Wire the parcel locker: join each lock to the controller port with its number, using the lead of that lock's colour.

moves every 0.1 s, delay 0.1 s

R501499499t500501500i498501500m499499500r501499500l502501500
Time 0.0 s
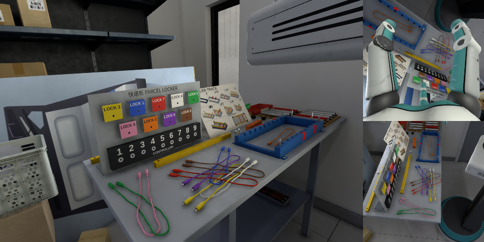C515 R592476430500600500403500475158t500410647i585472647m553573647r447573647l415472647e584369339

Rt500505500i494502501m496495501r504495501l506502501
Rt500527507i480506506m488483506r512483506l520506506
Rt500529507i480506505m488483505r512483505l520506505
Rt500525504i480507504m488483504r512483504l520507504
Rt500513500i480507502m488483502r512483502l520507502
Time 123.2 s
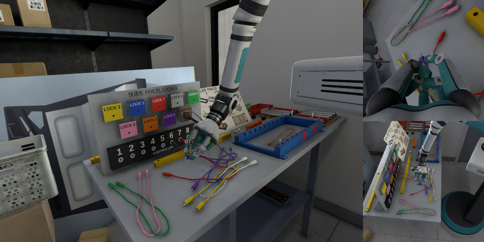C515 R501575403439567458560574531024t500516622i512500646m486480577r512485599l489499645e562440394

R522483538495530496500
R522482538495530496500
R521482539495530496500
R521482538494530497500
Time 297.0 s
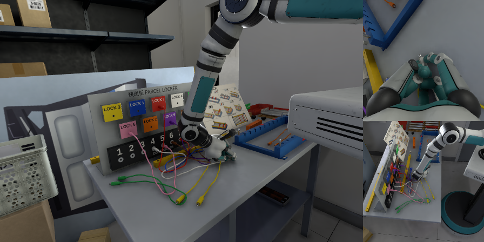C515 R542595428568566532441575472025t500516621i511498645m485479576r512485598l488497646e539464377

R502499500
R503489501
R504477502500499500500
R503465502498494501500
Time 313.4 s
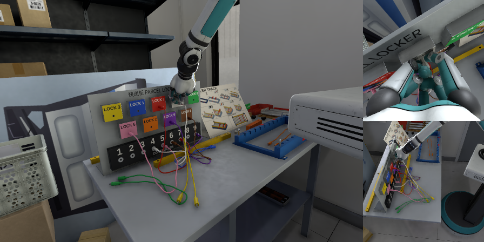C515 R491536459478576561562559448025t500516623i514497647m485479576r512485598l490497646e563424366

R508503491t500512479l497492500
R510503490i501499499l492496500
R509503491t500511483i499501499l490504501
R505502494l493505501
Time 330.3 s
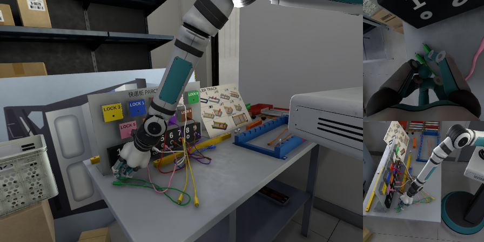C515 R439588395443580520567559456025t500516623i516495647m485479576r512485598l484496646e531456358

R501497497496505497500t500512479
R501498498498504498500
R501498499t500511483
hold
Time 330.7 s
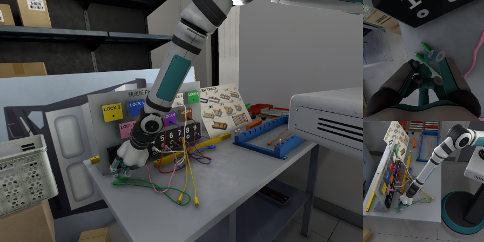C515 R439587395448583521566554449025t500516621i516495647m485479576r512485598l484496646e531456357

hold
R501498498500501499500
R501496498500503498500t500512480
R500493498500509496500t500512479
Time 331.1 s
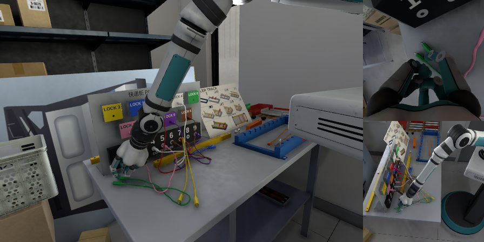C515 R439587395449583521566554448025t500516623i516495647m485479576r512485598l484496646e531456357

R500491498500516493500
R499490496502522492500t500511483
R497490495505525492500
R496491494508527493500
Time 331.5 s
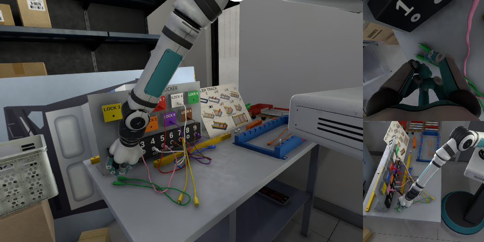C515 R438583394468587537553549431025t500516622i516495647m485479576r512485598l484496646e528456349

R496493493511529496500
R496495491514529499500t500512480
R496497490517527502500t500512479
R496499491517523505500
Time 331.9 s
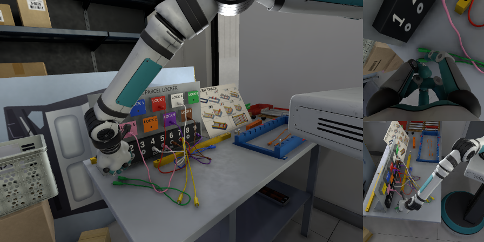C515 R437581392489580559526560424025t500516622i516495647m485479576r512485598l484495646e523464342

R496502491515519506500t500511483
R496504491511513505500
R496505490506507503500
R498503494503503502500
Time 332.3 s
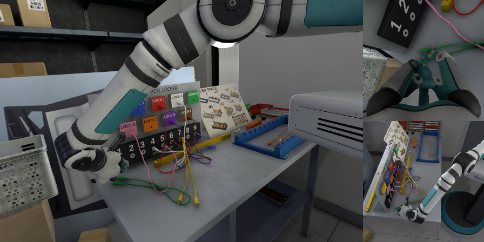C515 R435582388500566575502575434025t500516622i516495647m485479576r512485598l484495646e519479334

R500501497t500512480
Rt500512479
hold
R502499500t500511483
R510499506
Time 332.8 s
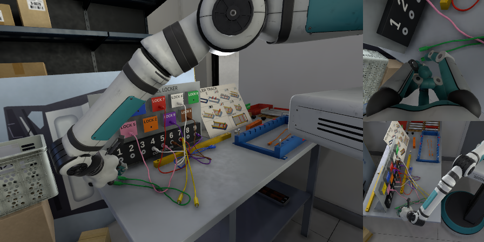C515 R434583387500565576500576435025t500516621i516495647m485479576r512485598l484495646e518483332

R519499513
R517498512497497498500
R509497506494493496500t500512480
R505497502490488495500t500512479
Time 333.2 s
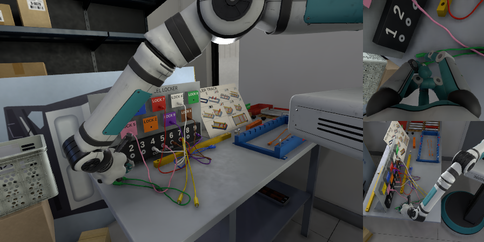C515 R439583391499567575503575433025t500516623i516495647m485479576r512485598l484495646e519477335

R505497502487484494500
R506496503485480495500t500511483
R506497503484477496500
R506497504486475499500
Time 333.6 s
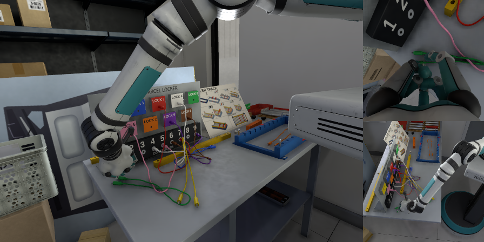C515 R441583392488581557530558424025t500516622i516495647m485479576r512485598l484496646e524461343

R506497505488474502500
R507498504491474504500t500512480
R507499504494474506500t500512479
R506499504497476507500
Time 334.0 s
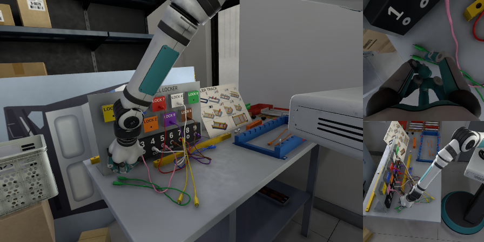C515 R442582394470588537555548431025t500516623i516495647m485479576r512485598l484495646e529453349

R505499503500479508500t500511483
R505500500500483508500
R504500498500488506500
R503500499503493505500
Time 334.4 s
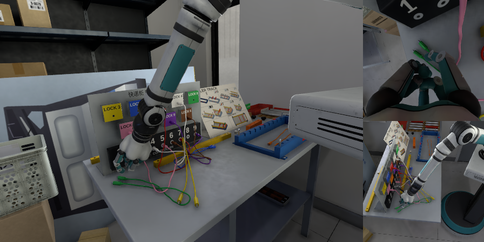C515 R444582395451584522569553450025t500516622i516495647m485479576r512485598l484495646e533450356

R503500501504495504500t500512480e501501502
R504499501504496504500t500512479
R503500502504495504500
R504504500503494503500t500511483
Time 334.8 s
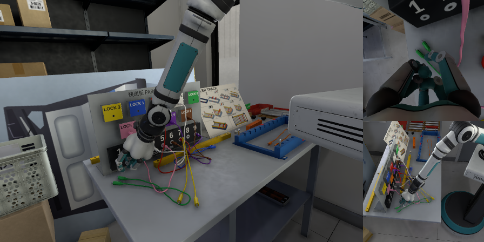C515 R444581395444580520569559458025t500516621i516495647m485479576r512485598l484495646e534449358

R502499500502494504500
R503500500504493505500
R505500501508490508500
R506500502510489509500t500512480
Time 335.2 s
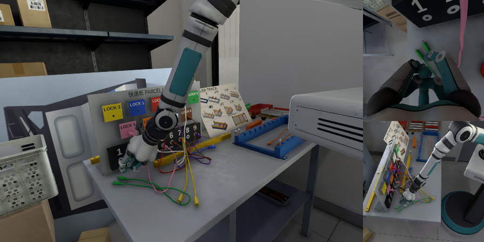C515 R445583396437576518569565468025t500516623i516495647m485479576r512485598l484495646e535450360

R508500504508492506500t500512479
R508499504505496503500
Rt500511483
hold
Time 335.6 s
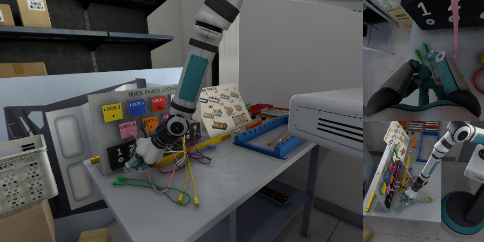C515 R447583397428567518565574484025t500516621i516495647m485479576r512485598l484495646e536451363

R500499499500500501500
hold
Rt500512480
R497502502500501500500t500512479
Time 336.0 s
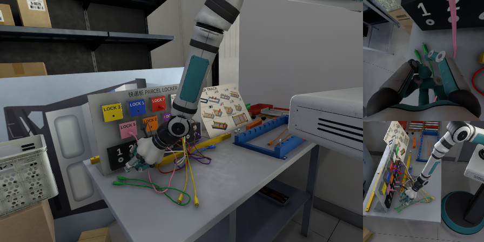C515 R447583397428566518565575484025t500516623i516495647m485479576r512485598l484495646e536452363

R487509506500502500500
R479515508500503500500t500511483
R478519509500504500500
R483519507500504500500
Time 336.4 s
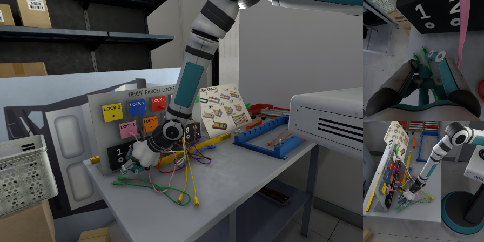C515 R441587400428567520564575483025t500516622i516495647m485479576r512485598l484495646e533458363

R491516504
R496510502t500512480
Rt500512479
R501500499
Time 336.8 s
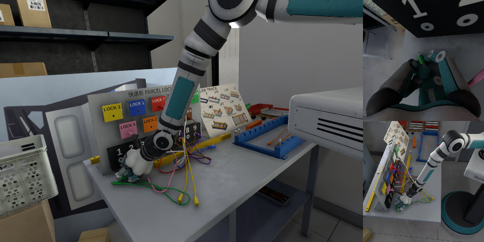C515 R436595402429567523564574480025t500516622i516495647m485479576r512485598l484495646e530467363

Rt500511482
Rt500511483
hold
Rt500511482
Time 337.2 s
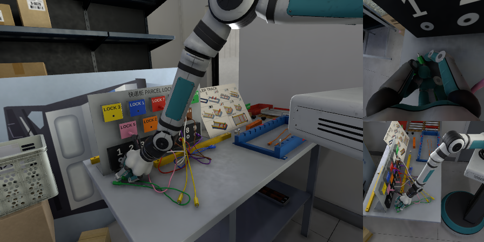C515 R436595402429567523564575481025t500516621i516495647m485479576r512485598l484495646e530467363

Rt500512481i486504494l512503496
Rt500512479l512503495
Rt500512480i487504494l513504495
Rt500511483i484504491l515503493
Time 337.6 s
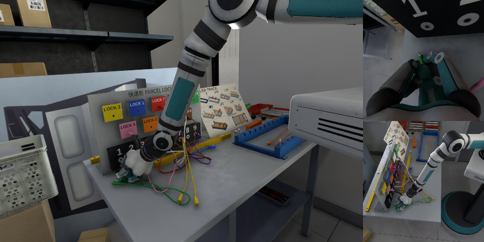C515 R436595402429567523564574481025t500516621i512497646m485479576r512485598l487497646e530467363

Ri484503490
Rl514502492
Rt500511481
hold
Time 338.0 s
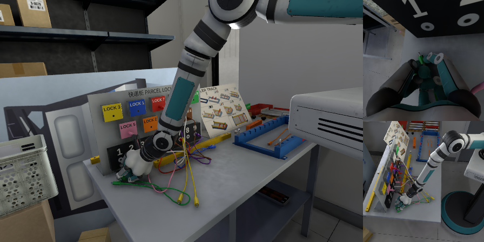C515 R436595402429567523564575481025t500516622i511498646m485479576r512485598l488497647e530467363

Rt500512479
hold
hold
R502488499
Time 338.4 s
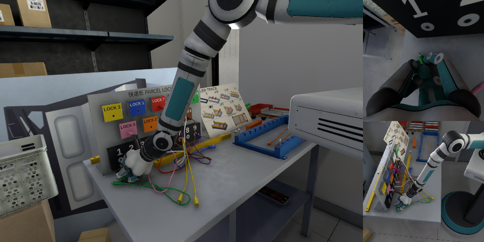C515 R436595402429566523564575481025t500516621i511498646m485479576r512485597l488498646e530467363

R504475497
R509465493
R517464488
R523466485
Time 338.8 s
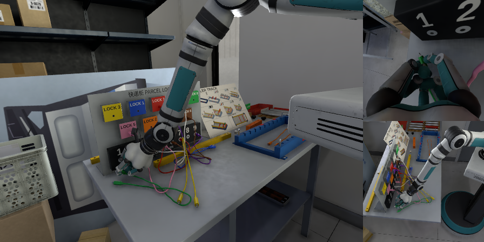C515 R437586401429567523564575480025t500516622i511499645m485479575r512485597l487498646e532458362

R526470483499500499500
R528473482498500499500
R531475483497500498500
R533476485497500498500
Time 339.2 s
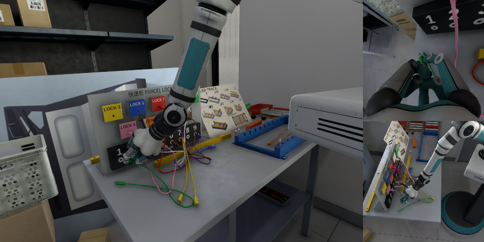C515 R449573394430568522564574479025t500516621i511499645m485479576r512485597l487498646e539442358

R534477487497501498500
R536478491496502498500
R538480496496503499500
R539483503496505499500
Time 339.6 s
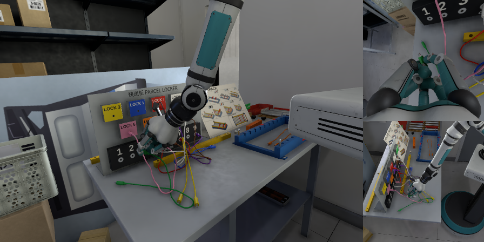C515 R464563389432571520566571475025t500516622i511499645m485479575r512485597l487498646e549428355

R539485508496506499500
R538488513496507499500
R538491516496508499500
R538493518496509500500
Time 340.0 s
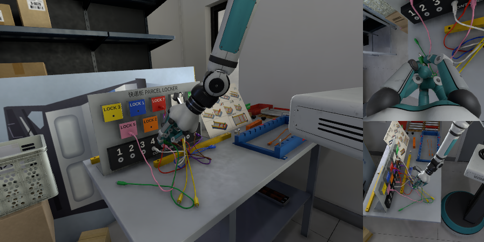C515 R481556393435573521564568465025t500516621i511499645m485479575r512485597l487498646e560420355

R538495519496510500500
R538497519496510499500
R537498519496510499500
R538500519496510500500
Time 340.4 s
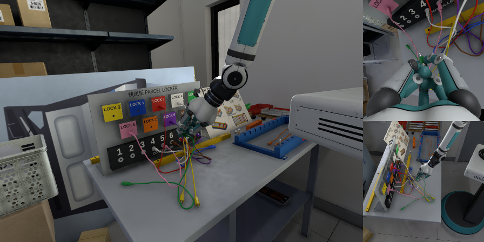C515 R497555402439575526559565451025t500516621i511499645m485479575r512485597l487498646e569416357

R537502520496510500500
R535505522496510500500
R531508526496510500500
R525511530497510500500
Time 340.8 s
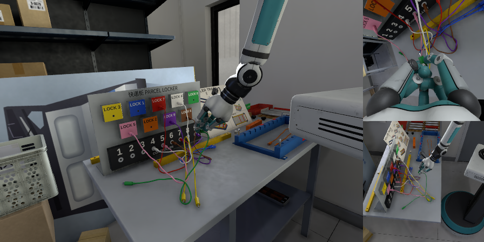C515 R513556412443577530550561439025t500516622i511499645m485479575r512485597l487498646e575415362

R517513534498509500500
R509516535498507501500
R503518536499505501500
R498518536500504501500
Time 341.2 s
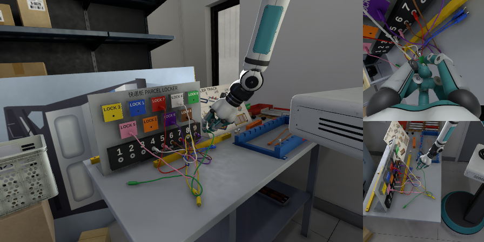C515 R520562427446578533541558430025t500516621i511499645m485479575r512485597l487498646e576421372

R494518536501503502500
R491518535
R490519534501501501500
R488519533
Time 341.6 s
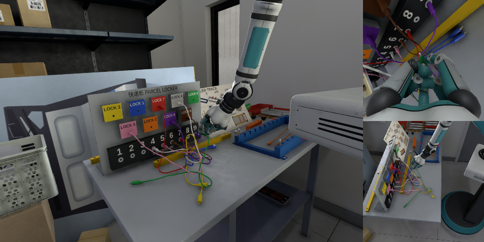C515 R516571444446577535537559429025t500516622i511499645m485479575r512485597l487498646e573432383

R486519531
R487516526
R489512519
R494506510
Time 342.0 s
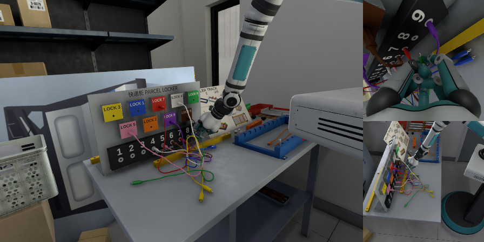C515 R510580457446576536537559428025t500516621i511499645m485479575r512485597l487498646e569444391

R499501503
hold
hold
hold
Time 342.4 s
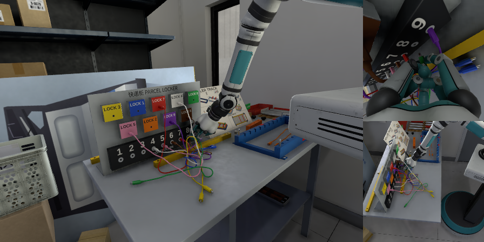C515 R508582460446576536537560429025t500516622i511499645m485479575r512485597l487498646e568447392

hold
hold
R497500503499500500500
R493500507499499500500
R492501508499498500500
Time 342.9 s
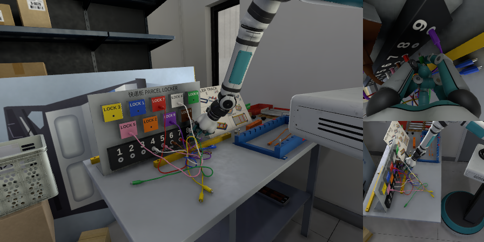C515 R507582461446576535537559428025t500516622i511499645m485479575r512485597l487498646e568447392

R493501508
R496500507500499499500
R498499504
R498498504500500500500
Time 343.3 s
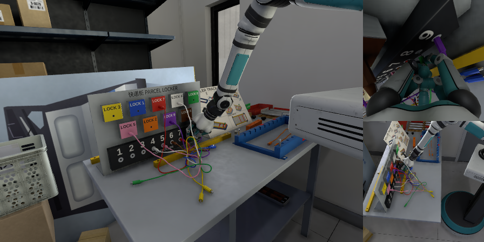C515 R504583465446577534539558429025t500516621i511499645m485479575r512485597l487498646e567450394

R498498503
hold
hold
hold
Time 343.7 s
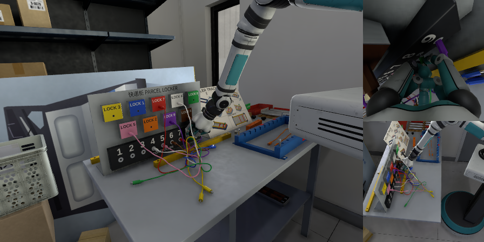C515 R503583465446577534539558429025t500516622i511501645m485479575r512485597l487499646e566451394

R499499501
R499499502
R499497502
hold
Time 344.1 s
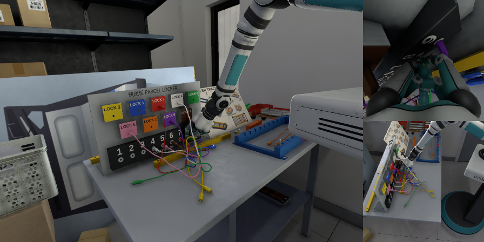C515 R503583466446577534539558429025t500516621i510501644m485479575r512485597l487500646e566451394

R502497503
R504498504
R503499504
hold
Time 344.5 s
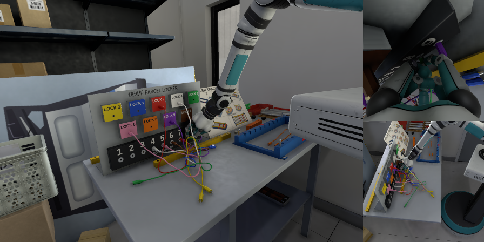C515 R503583467446577533539558429025t500516621i510501644m485479575r512485597l486502646e567451394

R500497502
R500495502
R500498502
R500501502
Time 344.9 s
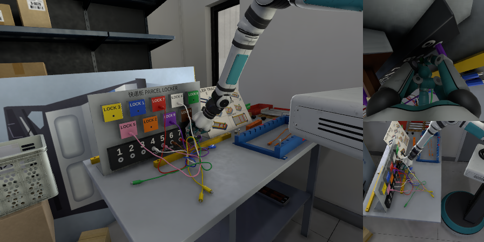C515 R503582467446577533539558429025t500516621i510502644m485479575r512485597l486503646e567451394

hold
hold
R500498501
R500497501
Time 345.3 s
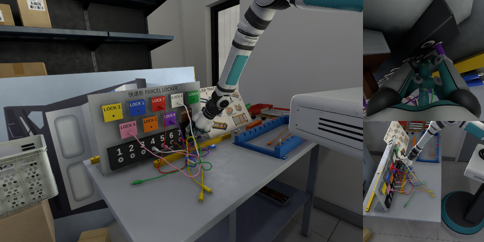C515 R503583467446577533539558429025t500516621i510502644m485479575r512485597l486503646e567451394

hold
hold
hold
R500496502
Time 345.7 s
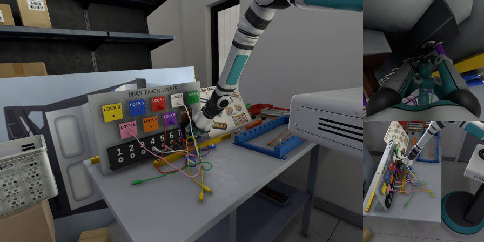C515 R503582467446577533539558428025t500516622i510502644m485479575r512485597l486503646e567451394

R499495503
R499495503
hold
R500499502
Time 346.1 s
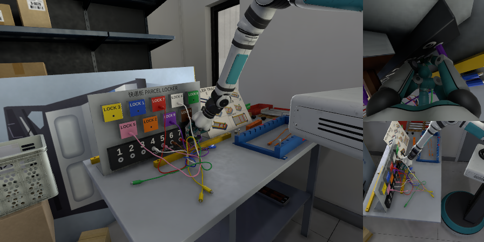C515 R503582467446578533539558428025t500516621i510503644m485479575r512485597l486504646e567451394

R500502502
hold
hold
R500498502
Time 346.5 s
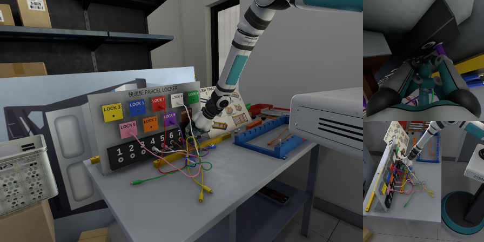C515 R503583467446577533539558428025t500516622i510502644m485479575r512485597l486504646e567452394

R500497502
hold
R500497502
hold
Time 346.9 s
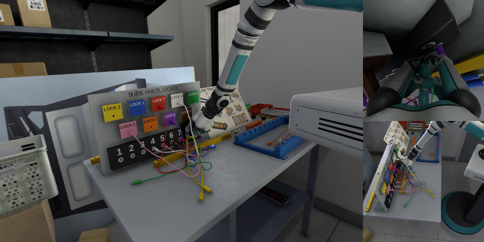C515 R503582468446577533539558428025t500516621i510502644m485479575r512485597l486504646e567451394

hold
Rt500512480i490499494l511497495
Ri508497500l493498500
Rl492497500
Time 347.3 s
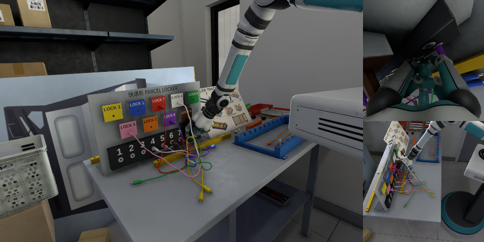C515 R503582468446577533539558428025t500516621i510503644m485479575r512485597l486504646e567451394

Rt500511482i508497500l492496500
Rt500511483i507497501l496496501
Ri506496502l501498501
Ri506496504l503499501
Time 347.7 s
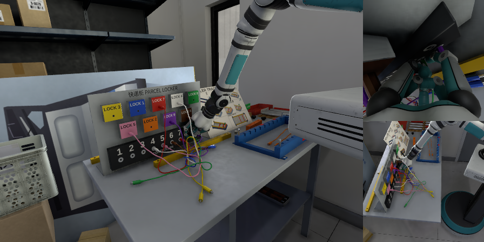C515 R503582468446577534539558429025t500516622i517499643m485479575r512485597l479501645e567451394

Rt500512480i505497504m502503515l504500500
Rt500512479i502500503
Ri500502502
Rt500511483i498505501
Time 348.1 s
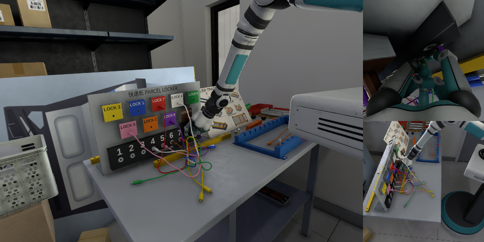C515 R503582468446577534539558429025t500517621i519496646m485479575r512485597l483501645e567451394

Ri497506499
Ri496507496
R501499498t500511482i499503497
R503500494t500512481i500499498
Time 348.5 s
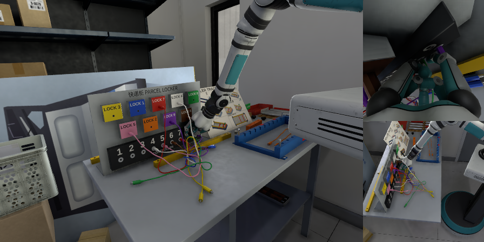C515 R503582468446577534539558429025t500516622i515503644m485479575r512485597l483501645e567451394

R506502489501501501500t500512479i501496500
R507502487i501495502l500498501
R507502487501501501500t500511483i501494503l501497501
R507502487l501497501
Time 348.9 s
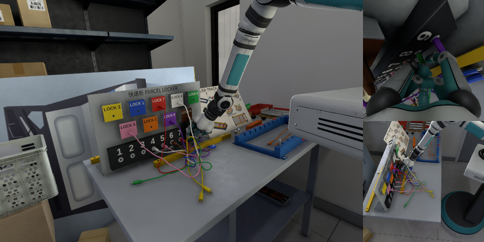C515 R505583463446576535537560429025t500517621i516498645m485479575r512485597l483499646e567449393

R507502487500502500500l501497501
R504501492t500511482i499499501
Rt500511481l501498500
Rt500512479
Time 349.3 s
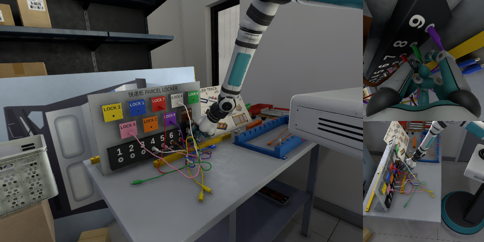C515 R507584460446576536536559428025t500516622i516495647m485479575r512485597l484496647e567448393

hold
Rt500511483i497501500l504500500
Ri492503499l509502499
Ri491503499
